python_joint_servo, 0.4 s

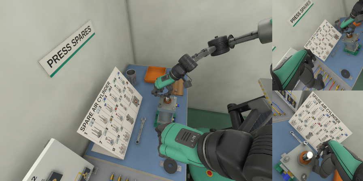R joints 52 22 -60 99 28 -80 48, 511 3 182, -2 0 -100, 98 22 -1, 8, tips 18 30 107, 18 63 108, 6 43 72, -10 40 63, -22 39 57. L joints 46 87 -30 117 91 -67 6, 439 322 362, 1 0 -100, -91 42 -1, 32, tips 16 -15 108, 16 -79 108, 6 -43 74, -10 -40 66, -21 -39 59. Torso joints 359. Base. Camera 475 452 729, 25 -63 -74, -96 -26 -10
right.servo_j([0.903, 0.389, -1.056, 1.723, 0.484, -1.397, 0.840])
right.gripper.move(0.008)
right.move_thumb(0.018, 0.030, 0.107)
right.move_index(0.018, 0.063, 0.108)
right.move_middle(0.006, 0.043, 0.072)
right.move_ring(-0.010, 0.040, 0.063)
right.move_little(-0.022, 0.039, 0.057)
left.servo_j([0.797, 1.516, -0.517, 2.051, 1.586, -1.162, 0.097])
left.gripper.move(0.032)
left.move_thumb(0.016, -0.015, 0.108)
left.move_index(0.016, -0.079, 0.108)
left.move_middle(0.006, -0.043, 0.074)
left.move_ring(-0.010, -0.040, 0.066)
left.move_little(-0.021, -0.039, 0.059)
torso.move(0.359)
base.move(0.000, 0.000, 0.000)

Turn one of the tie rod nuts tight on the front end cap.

right.servo_j([0.966, 0.468, -1.035, 1.582, 1.060, -1.118, -0.069])
right.move_index(0.017, 0.063, 0.108)
right.move_middle(0.006, 0.043, 0.074)
right.move_ring(-0.010, 0.040, 0.065)
right.move_little(-0.021, 0.039, 0.059)
left.servo_j([0.796, 1.517, -0.517, 2.050, 1.586, -1.161, 0.096])
left.move_thumb(0.016, -0.014, 0.108)
left.move_little(-0.021, -0.039, 0.060)
